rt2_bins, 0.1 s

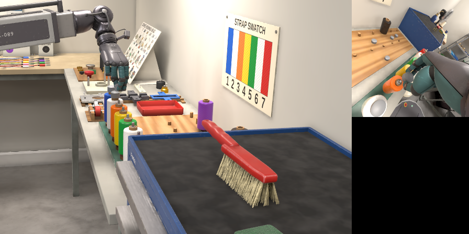R 592 18 206, 0 -1 -100, 27 -96 1, 22, tips 15 28 122, 24 64 123, 6 64 122, -8 29 66, -16 30 57. Base. Camera 332 -1589 589, 26 92 -28, 96 -26 4

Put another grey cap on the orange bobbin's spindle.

0 128 128 126 128 128 128 235 128 128 128 128 128 128 128 128 128 128 128 128 128 128 128 128 128 128
